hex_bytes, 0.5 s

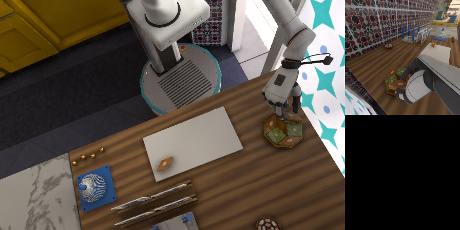R 304 933 301, 35 83 -43, -78 1 -63, 16, tips 22 40 176, 22 91 178, 9 62 98, -14 58 87, -30 57 79. Base. Camera 1011, -17 93 33, 98 18 0

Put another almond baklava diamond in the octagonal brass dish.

7ED810829800800800FEC800800800800800800800800800800800800800800800800800800
